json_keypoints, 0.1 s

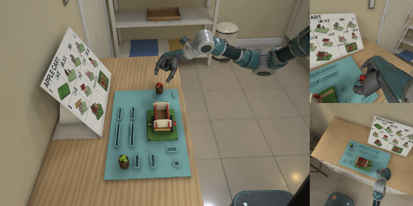R 577 -321 120, 43 38 -82, 67 -75 0, 37, tips 15 11 125, 14 82 125, 6 43 74, -10 40 66, -21 39 59. Base. Camera 599 548 750, 1 -74 -67, -100 0 -2
{"arm": {"points": [526.3, -367.5, 218.0, 558.5, -300.2, 119.8, 596.4, -342.6, 119.6], "thumb": [15.3, 11.1, 124.7], "index": [14.5, 82.4, 125.4], "middle": [5.8, 43.5, 74.2], "ring": [-9.7, 40.1, 65.8], "little": [-21.4, 39.3, 59.3]}, "base": [0.0, 0.0, 0.000]}

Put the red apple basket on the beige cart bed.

{"arm": {"points": [530.9, -405.7, 209.4, 554.4, -333.9, 112.0, 597.7, -370.5, 111.9], "thumb": [15.3, 10.9, 124.7], "index": [14.3, 82.7, 125.4], "middle": [5.8, 43.5, 74.1], "ring": [-9.8, 40.1, 65.1], "little": [-21.1, 39.2, 59.5]}, "base": [0.0, -0.1, 0.000]}
